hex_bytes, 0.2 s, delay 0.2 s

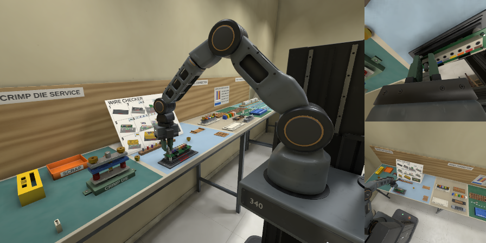R -78 300 688, 0 100 0, 88 0 47, 17. Base. Camera 366, -1 26 97, 100 3 0

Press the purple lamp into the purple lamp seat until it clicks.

94B7CE797800800800D26800800800
